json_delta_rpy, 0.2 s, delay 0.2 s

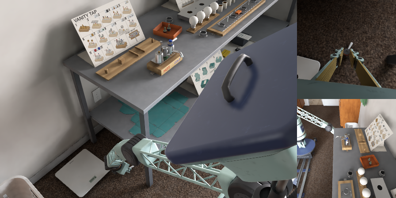R 921 -202 37, 16 -44 -88, -98 -15 -10, 27. Base. Camera -39 521 1842, 50 -52 -69, -75 -66 -5

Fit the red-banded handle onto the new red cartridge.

{"arm": {"position": {"x": -0.9, "y": 1.7, "z": 3.5}, "grip": 0.12}}
